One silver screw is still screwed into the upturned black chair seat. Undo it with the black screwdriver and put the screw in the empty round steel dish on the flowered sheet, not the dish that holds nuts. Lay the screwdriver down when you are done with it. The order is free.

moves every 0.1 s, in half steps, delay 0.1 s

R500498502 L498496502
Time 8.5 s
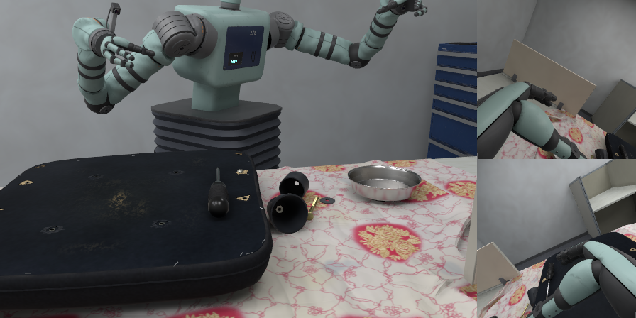C517 R449509482593531478475507403081t513490603i518589604m503590605e395543568 L605489539431529434431498572080t513510603i518411604m503411605e608523641

R502494496497498506500m500499500
R509488489493496513500 L500498502
R523482474485494527500t500503501i500498501
R538476457480488542500t500513503i500492502m500496500
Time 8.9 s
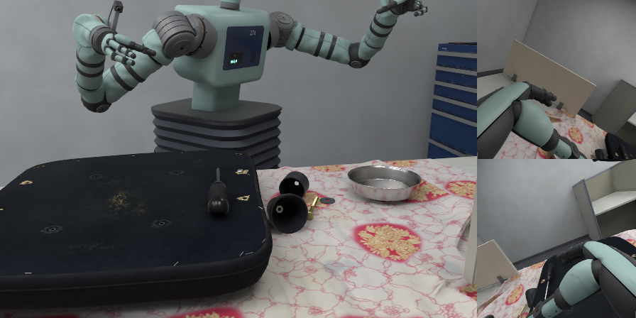C517 R451508480591537479477502403081t513490603i518589604m503589605e394541565 L605489539431529434431498572080t513510603i518411604m503411605e608523641

R556476443472480558500t500504501i500496501m500495500e477440381
R571480433467474571500t500503501i500497501m500498500e491430361
R582490426464468577500t500511501i500492501m500495500
R584506426466464577500t500501500i500498500m500497500
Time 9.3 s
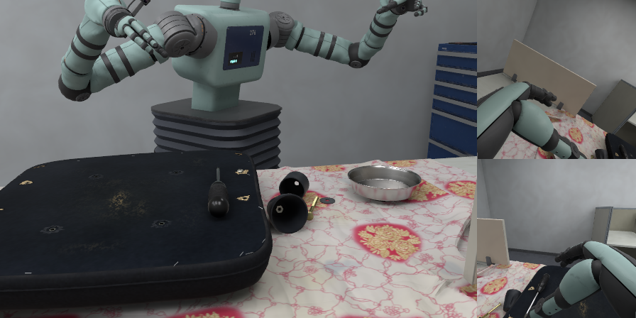C517 R463505466568571481499475403076t513496605i518584606m503585605e389528540 L605489539431529434431498572080t513510603i518411604m503411605e608523641

R575524427468460577500t500501499i500498499m500495500
R563542428472456578500t500497499i500500499m500495500
R543556426475452576500t500500499i500498499m500495500
R525568424475448572500t500502500i500496500m500495500
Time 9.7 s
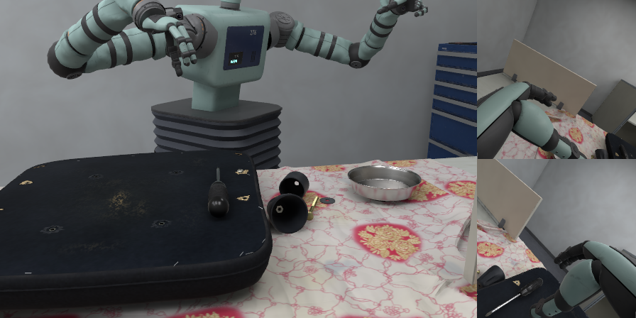C517 R477513449525595479547469417068t513499605i518579606m503579605e396510516 L605489539431529434431498572080t513510603i518411604m503411605e608523641

R512576421474444566500t500503500i500496500m500495500 L498496504
R504578418470438557500t500503500i500496500
R508574420463436547500
R519568424456434538500t500503500e541522466
